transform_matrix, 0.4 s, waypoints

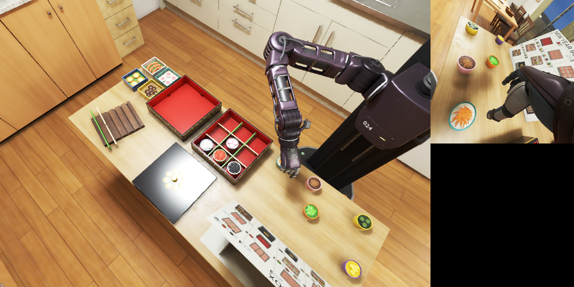R 424 -83 108, 0 -1 -100, 34 94 -1, 43, tips 13 2 105, 13 77 105, 5 37 62, -8 34 55, -17 33 50. Base. Camera 824 19 879, -27 -38 -89, -83 56 2
matrix: -0.941 0.338 -0.004 0.424 0.338 0.941 -0.011 -0.083 0.000 -0.011 -1.000 0.108; gripper: 0.043; thumb: 0.013 0.002 0.105; index: 0.013 0.077 0.105; middle: 0.005 0.037 0.062; ring: -0.008 0.034 0.055; little: -0.017 0.033 0.050
base: 0.000 0.000 0.000

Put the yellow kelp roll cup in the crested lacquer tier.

matrix: -0.979 0.203 -0.002 0.366 0.203 0.979 -0.006 0.053 0.001 -0.006 -1.000 0.108; thumb: 0.013 0.001 0.105; index: 0.013 0.077 0.106
